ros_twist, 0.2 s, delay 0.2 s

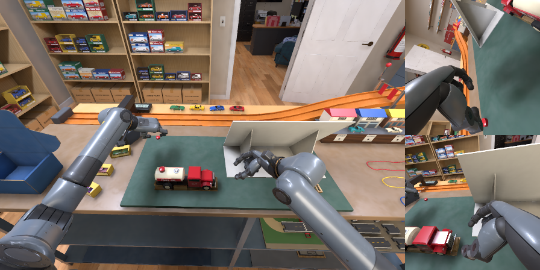R 523 12 144, -14 65 -74, 99 9 -11, 25, tips 17 18 124, 26 75 125, 6 44 75, -13 40 66. L 637 410 109, 44 13 -89, -52 85 -13, 22, tips 17 -20 107, 26 -73 109, 6 -44 75, -13 -40 67. Base. Camera 131 25 617, 73 23 -65, 29 -96 0

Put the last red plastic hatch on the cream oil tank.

right_twist: {linear: {x: 0.000, y: 0.000, z: 0.000}, angular: {x: 0.00, y: 0.00, z: 0.00}}
right_gripper: {position: 0.025}
right_thumb: {thumb_x: 0.000, thumb_y: 0.000, thumb_z: 0.000}
right_index: {index_x: 0.000, index_y: 0.000, index_z: 0.000}
right_middle: {middle_x: 0.000, middle_y: 0.000, middle_z: 0.000}
right_ring: {ring_x: 0.000, ring_y: 0.000, ring_z: 0.000}
left_twist: {linear: {x: 0.132, y: 0.076, z: -0.103}, angular: {x: 0.01, y: -0.08, z: 0.19}}
left_gripper: {position: 0.022}
left_thumb: {thumb_x: 0.000, thumb_y: 0.000, thumb_z: 0.000}
left_index: {index_x: 0.000, index_y: 0.000, index_z: 0.000}
left_middle: {middle_x: 0.000, middle_y: 0.000, middle_z: 0.000}
left_ring: {ring_x: 0.000, ring_y: 0.000, ring_z: 0.000}
cmd_vel: {linear: {x: 0.000, y: 0.000}, angular: {z: 0.00}}
